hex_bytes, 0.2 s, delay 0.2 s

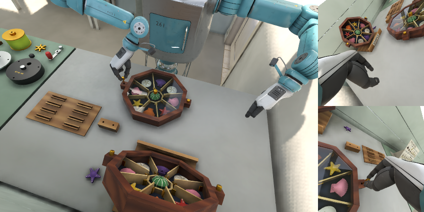R -123 534 490, 0 100 0, -82 0 -57, 2, tips 16 34 125, 16 57 126, 7 45 62. L 391 498 310, 0 100 0, 77 0 64, 15, tips 15 -26 124, 15 -68 126, 6 -43 74. Base. Camera 629, 6 84 54, 100 -7 0

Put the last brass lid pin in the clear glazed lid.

8027FF853800800800FFF800800800800800800800800800800800800800800800D89800800800800800800800800800800800800
